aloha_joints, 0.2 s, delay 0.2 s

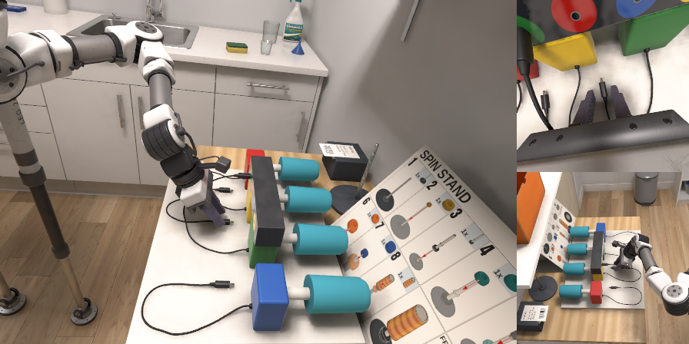R joints -70 91 108 137 135 73 93, 671 38 43, 52 10 -85, 18 -98 0, 30. Torso joints 606. Camera 756 -500 553, -2 82 -57, 99 11 13
[-1.228, 1.584, 1.884, 2.391, 2.361, 1.279, 1.627, 0.27, 0.606]

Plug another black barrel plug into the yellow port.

[-1.222, 1.567, 1.896, 2.371, 2.380, 1.269, 1.641, 0.27, 0.604]
